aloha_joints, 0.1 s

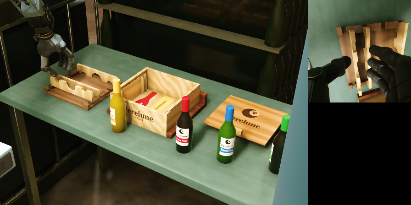R joints -18 37 1 100 -13 31 42, 767 212 1019, 23 -3 -97, 95 -22 23, 36, tips 0 -31 175, 30 28 178, 0 28 178, -30 28 178. Torso joints 586. Base. Camera -517 -1005 1943, 73 42 -54, 49 -87 0
[-0.311, 0.647, 0.024, 1.750, -0.220, 0.543, 0.731, 0.23, 0.000, -0.031, 0.175, 0.030, 0.028, 0.178, 0.000, 0.028, 0.178, -0.030, 0.028, 0.178, 0.586, 0.000, 0.000, 0.000]

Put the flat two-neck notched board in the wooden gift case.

[-0.234, 0.706, 0.114, 1.674, -0.208, 0.656, 0.594, 0.23, 0.000, -0.031, 0.175, 0.030, 0.028, 0.178, 0.000, 0.028, 0.178, -0.030, 0.028, 0.178, 0.585, 0.000, 0.000, 0.000]
